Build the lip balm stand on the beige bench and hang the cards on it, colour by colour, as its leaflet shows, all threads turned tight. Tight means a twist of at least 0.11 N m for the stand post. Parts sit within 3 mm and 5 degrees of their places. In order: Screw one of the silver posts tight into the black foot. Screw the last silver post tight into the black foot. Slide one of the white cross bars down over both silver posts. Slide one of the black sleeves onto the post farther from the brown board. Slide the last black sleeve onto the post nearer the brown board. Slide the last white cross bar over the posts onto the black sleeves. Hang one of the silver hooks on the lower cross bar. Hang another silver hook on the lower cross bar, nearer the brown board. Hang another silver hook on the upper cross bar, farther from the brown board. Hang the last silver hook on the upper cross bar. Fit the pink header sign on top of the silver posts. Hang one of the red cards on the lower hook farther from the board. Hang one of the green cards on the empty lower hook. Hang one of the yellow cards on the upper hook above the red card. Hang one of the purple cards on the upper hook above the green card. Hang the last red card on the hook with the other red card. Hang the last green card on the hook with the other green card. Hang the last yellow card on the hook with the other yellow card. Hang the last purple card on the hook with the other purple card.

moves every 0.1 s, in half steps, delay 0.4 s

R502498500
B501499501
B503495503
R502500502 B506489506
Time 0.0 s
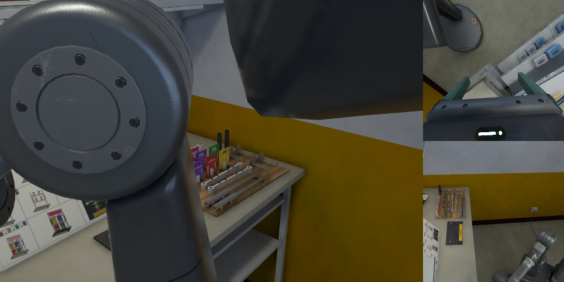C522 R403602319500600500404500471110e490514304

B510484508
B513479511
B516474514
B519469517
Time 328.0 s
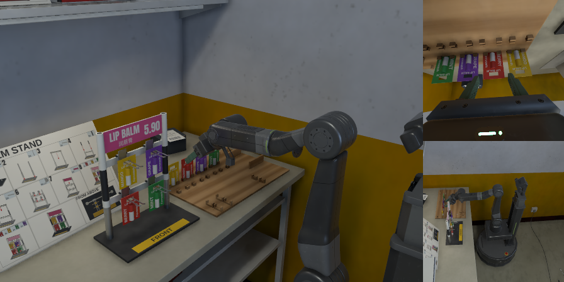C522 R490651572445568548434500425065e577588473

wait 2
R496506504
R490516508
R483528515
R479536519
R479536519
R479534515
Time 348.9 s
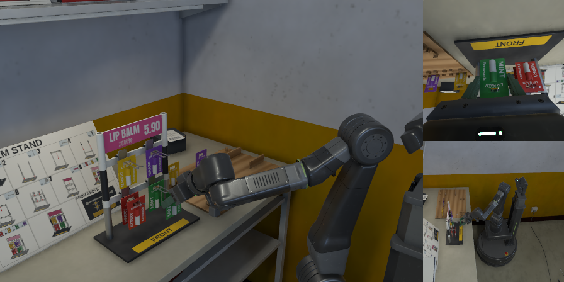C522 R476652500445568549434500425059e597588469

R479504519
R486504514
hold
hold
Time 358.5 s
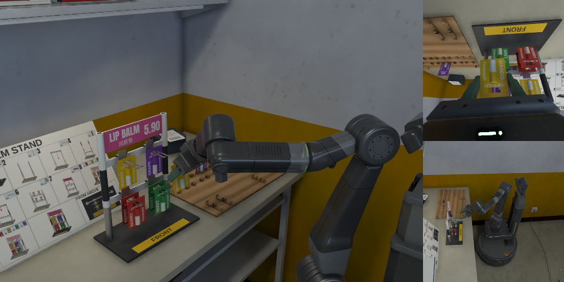C522 R481630499453573549433507426059e600589470

R471490481500498506500
R486494492500500504500
hold
hold
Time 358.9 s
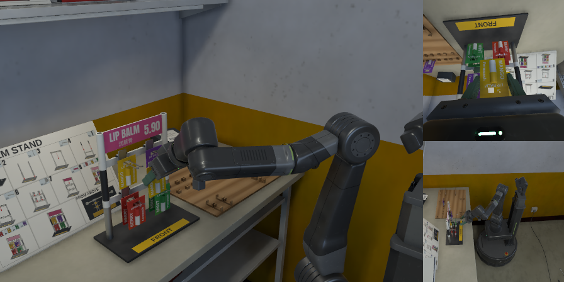C522 R466624484448570549434502425059e587587469

hold
hold
hold
R500500502
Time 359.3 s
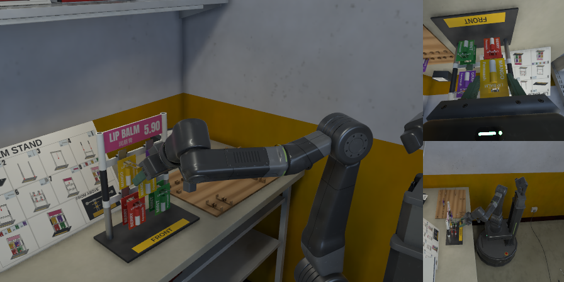C522 R462623481445568549434500425059e584587468

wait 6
R492500510
R483500519502500502500
R477502523
R475504523
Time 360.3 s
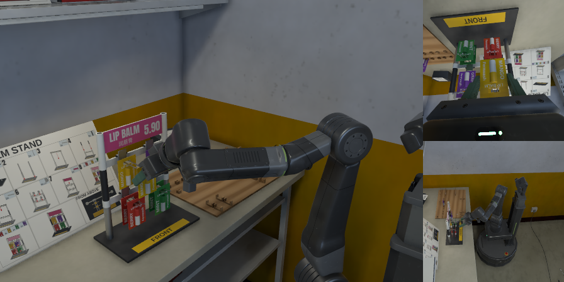C522 R462623481445568549434500425059e584587468

R473504525
R475504525
R479504521
R486502514
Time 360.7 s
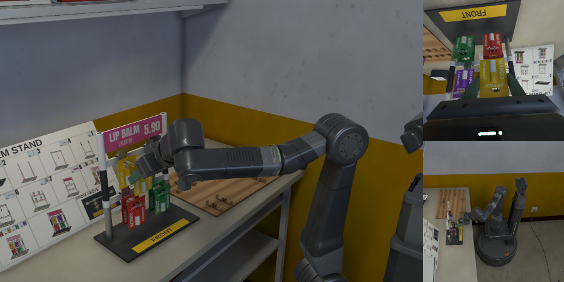C522 R458623485445567549434500425059e581587467

R494500508
R500500502
hold
hold
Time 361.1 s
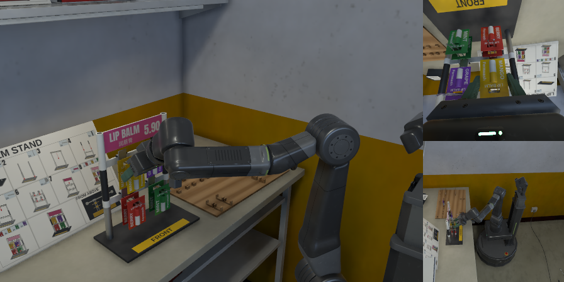C522 R452625489445568549434500425059e576588466

hold
hold
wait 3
R502498500500500500510
hold
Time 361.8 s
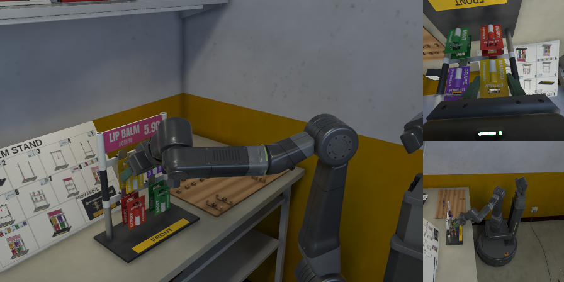C522 R452625490445567549434500425059e575588466

hold
R502500502
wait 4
R508490494
R516482487
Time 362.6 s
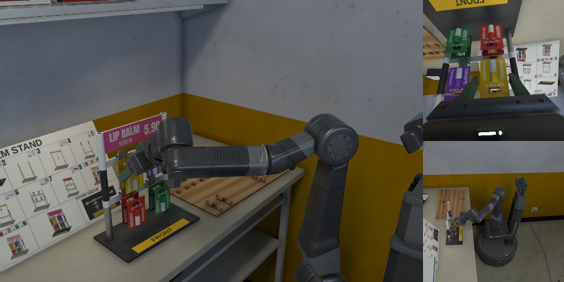C522 R452625490445567549434500425069e576588466

R533478471
R549478460
R557486466
R559502482500500500496
R557516518
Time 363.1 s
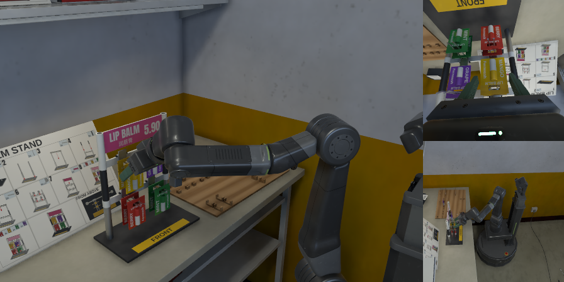C522 R454623488445567549434500425069e577588466

R558524552498500498500
R554528574
R547528584
R541528589
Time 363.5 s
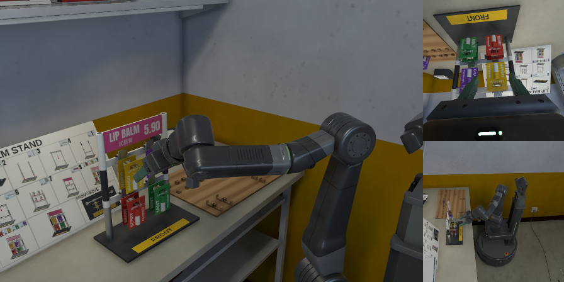C522 R465621481444567549434500425069e587587469

R537526591498500498500
R533526591
R529524593
R523522597
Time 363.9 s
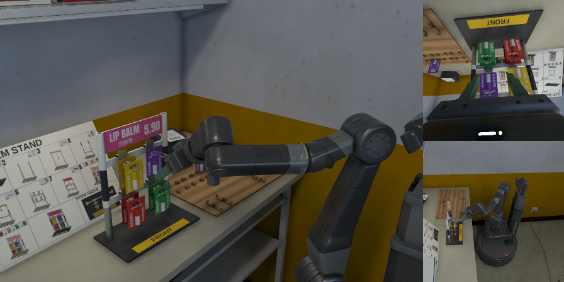C522 R477626496445568549434500425065e600589470

R519520599
R519522599
R521522597500500502500
R523522597
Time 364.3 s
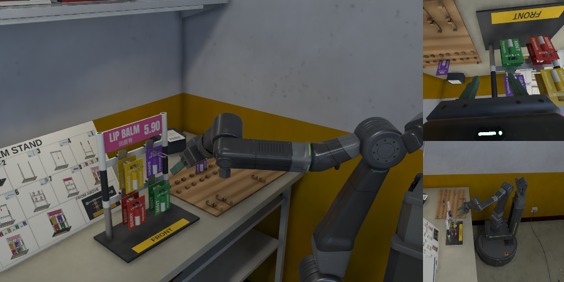C522 R484632516445569547434500425065e605590465

R525524597
R527526597
R527524597
R527526595502502500500
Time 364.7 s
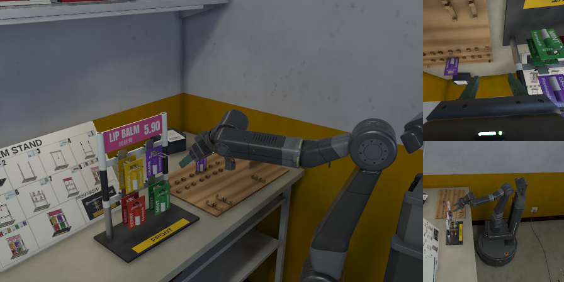C522 R489637538445569547435499424065e598589461

R527526593
R527524591
R527524583
R522520567502500498500
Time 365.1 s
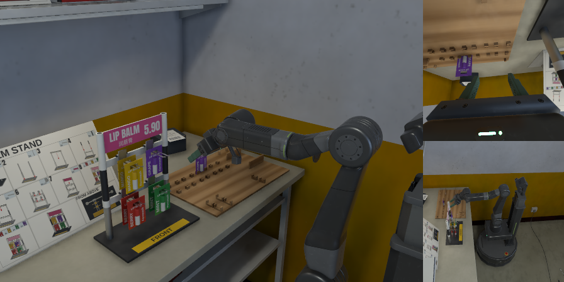C522 R494643559444568547435499424065e588588464

R517512547
R509506526
R504502510
R502500502
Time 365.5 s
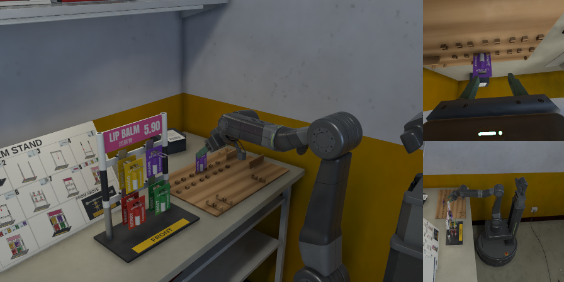C522 R500648579445568548434499425065e579588473

hold
hold
hold
hold
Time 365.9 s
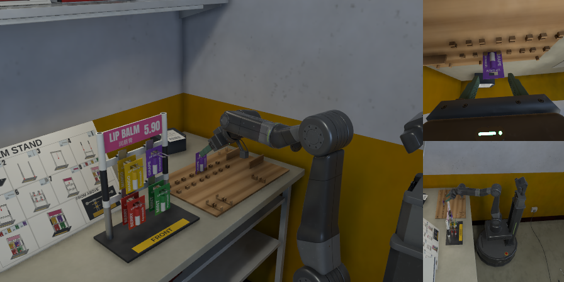C522 R502650586445568548434500425065e576588477

hold
R500498498
hold
R500498498
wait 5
R494508504
R490516508
R483528515
R477534519
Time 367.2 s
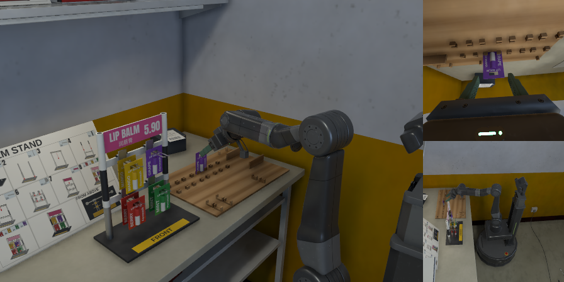C522 R503650586445568548434500425065e576588477

R477536519
R479534517
R484526513
R488518510
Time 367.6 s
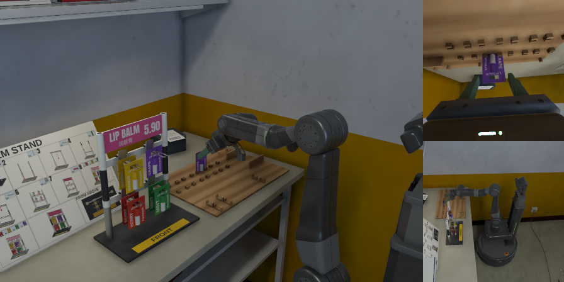C522 R500655589445568548434500425065e574589480

R494508504
R500502500
hold
R502498498500500500496
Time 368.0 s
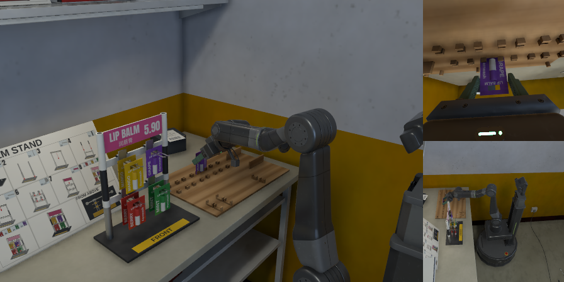C522 R495662592445568548434500425065e569590486

R500498498
hold
R500498498500500500496
hold
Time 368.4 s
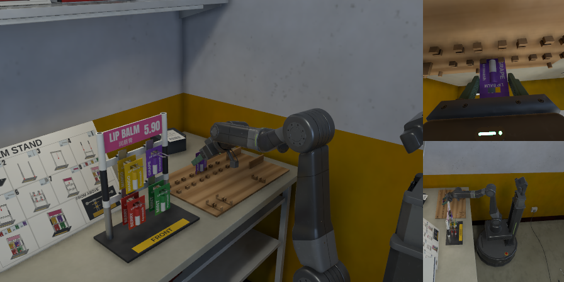C522 R495663593445568548434500425065e568590487

R500498500500500502496
hold
hold
R500500498
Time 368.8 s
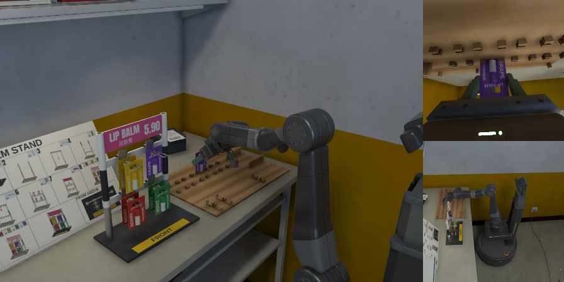C522 R495663593445568548434500425059e568590487

R500500498500500500506
hold
R500494498
R502484498
R502468498
R500452496
R499442478500500498500
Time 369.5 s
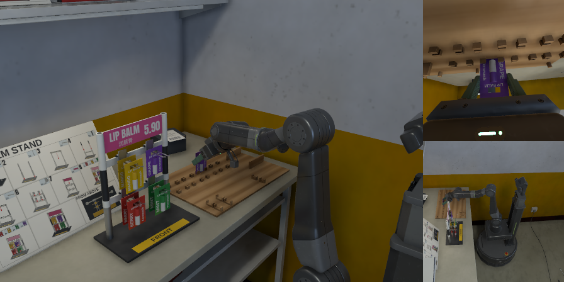C522 R495663593445568548434500425059e568590487

R496440450
R494446426500500496500
R493456412
R493468406500500496500
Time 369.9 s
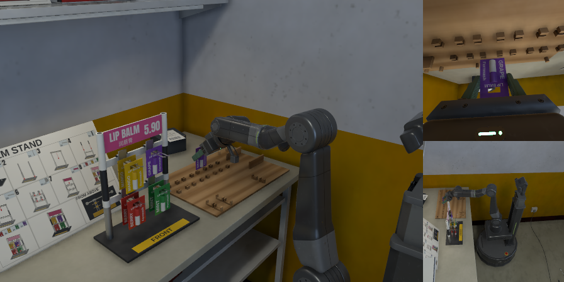C522 R495656593445568548434499425058e569590485

R493476402500500494500
R493482400498500494500
R493486400498500496500
R493490400500500496500
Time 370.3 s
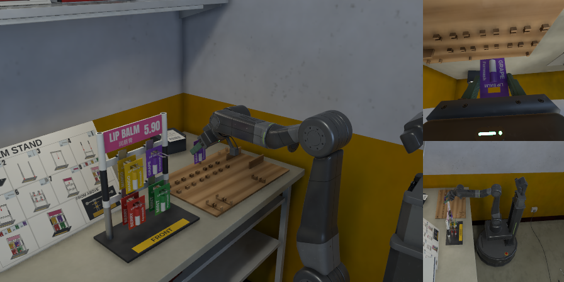C522 R494645578446569548434501425058e577588474

R493490400500500494500
R493492400500500494500
R493492400500500496500
R491490400
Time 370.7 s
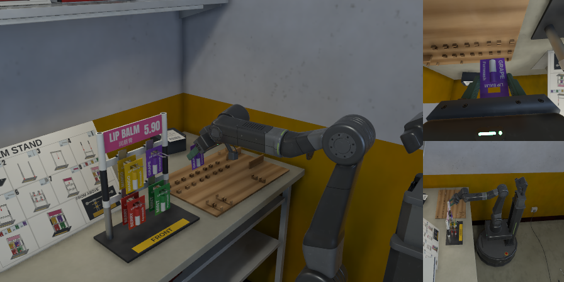C522 R492641556450572548434504425058e588588464

R487488402498500498500
R483482403
R477474405500500502500
R469466413500498506500
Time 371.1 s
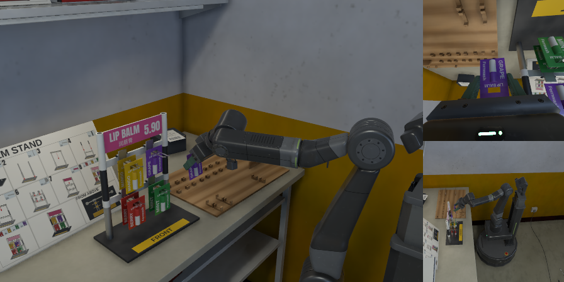C522 R491638534453573550433507426058e599589462

R460458427498498508500
R460456445498498510500
R463462467498498512500
R474472485500498510500
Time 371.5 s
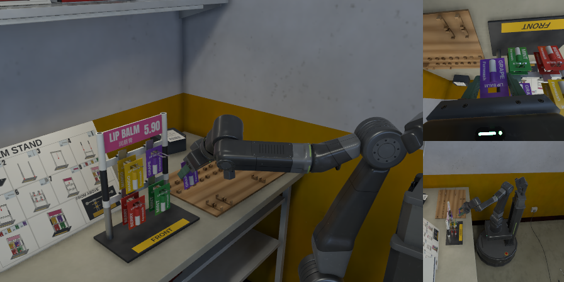C522 R488634512453573550433507426058e605590467

R486484496500498506500
R494492498
hold
hold
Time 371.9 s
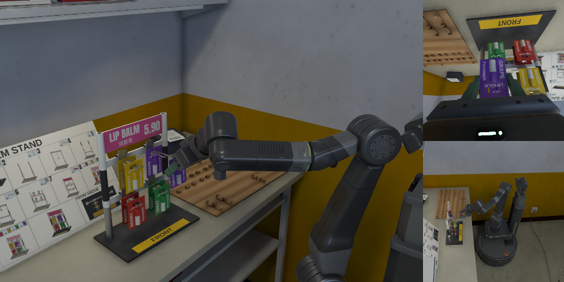C522 R480625500447569549433502426058e602589470

R500500502
hold
hold
hold
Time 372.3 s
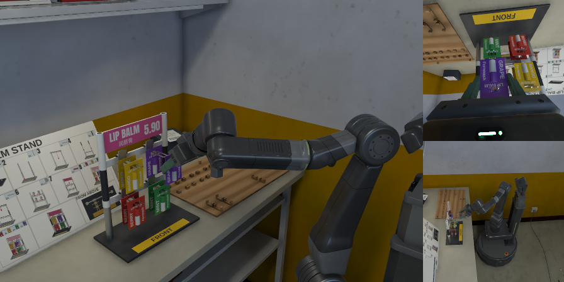C522 R478623499445568549434500425058e601589470

R500500502
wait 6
R492502510
R481502517502500502500
R475502521
R475504523
R473504525
